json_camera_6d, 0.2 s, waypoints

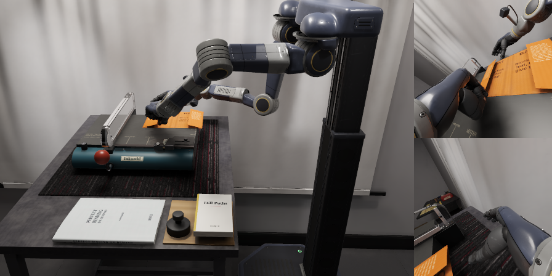R -227 -146 1717, -74 66 -11, -54 -49 69, 96, tips 15 -12 123, 21 106 124, 4 106 125, -13 107 122, -28 104 102. L -191 -60 1454, -18 67 72, 42 71 -56, 0, tips 21 -44 81, 17 -48 124, 6 -43 75, -10 -40 66, -22 -39 60. Base. Camera 690, 0 -90 -43
{"right": {"position": [-0.227, -0.146, 1.717], "rotation": [-0.399, -0.569, -0.719, -0.541, -0.487, 0.686], "gripper": 0.096, "thumb": [0.015, -0.012, 0.123], "index": [0.021, 0.106, 0.124], "middle": [0.004, 0.106, 0.125], "ring": [-0.013, 0.107, 0.122], "little": [-0.028, 0.104, 0.102]}, "left": {"position": [-0.191, -0.060, 1.454], "rotation": [0.890, -0.196, 0.412, 0.418, 0.712, -0.564], "gripper": 0.000, "thumb": [0.021, -0.044, 0.081], "index": [0.017, -0.048, 0.124], "middle": [0.006, -0.043, 0.075], "ring": [-0.010, -0.040, 0.066], "little": [-0.022, -0.039, 0.060]}, "base": [0.000, 0.000, 0.000]}

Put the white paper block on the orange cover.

{"right": {"position": [-0.227, -0.142, 1.718], "rotation": [-0.399, -0.572, -0.717, -0.536, -0.489, 0.689], "gripper": 0.096, "thumb": [0.015, -0.012, 0.123], "index": [0.021, 0.105, 0.124], "middle": [0.004, 0.106, 0.125], "ring": [-0.013, 0.107, 0.122], "little": [-0.028, 0.104, 0.102]}, "left": {"position": [-0.190, -0.059, 1.454], "rotation": [0.890, -0.196, 0.412, 0.417, 0.712, -0.564], "gripper": 0.000, "thumb": [0.022, -0.044, 0.080], "index": [0.018, -0.047, 0.124], "middle": [0.007, -0.043, 0.075], "ring": [-0.009, -0.040, 0.066], "little": [-0.022, -0.039, 0.060]}, "base": [0.000, 0.000, 0.001]}
